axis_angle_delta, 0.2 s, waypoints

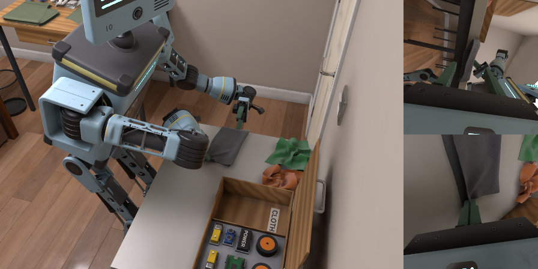R 352 31 19, 57 1 -82, 82 1 57, 2. L 425 292 -5, 1 -100 0, 0 0 100, 64. Base. Camera 643 -932 1096, -22 69 -69, 96 29 -2

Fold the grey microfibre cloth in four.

right position: 0.1 -0.5 0.0; rotation: -0.66 0.60 -0.45 0.1; gripper: 0.0
left position: 0.0 0.0 0.0; rotation: 0.74 0.67 -0.04 0.2
